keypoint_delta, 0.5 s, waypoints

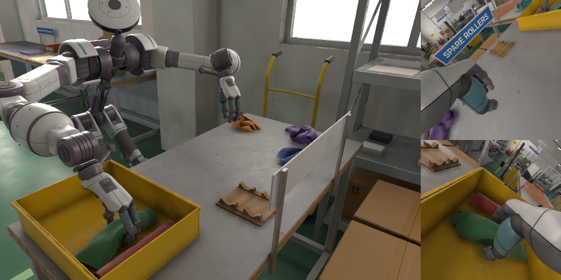R -248 587 671, 0 100 0, 78 0 -62, 76, tips 21 9 153, 30 106 155, 6 106 154. L 82 462 1239, 0 100 0, -44 0 90, 30, tips 21 -33 153, 29 -83 155, 6 -83 155. Base. Camera 1465, 0 42 91, 100 -1 0

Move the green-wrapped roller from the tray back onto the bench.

R500500500508501493492500506t500505500i500496500m500495500 L500500499497501504502501496t500500500i500500500m500500500 B500501500
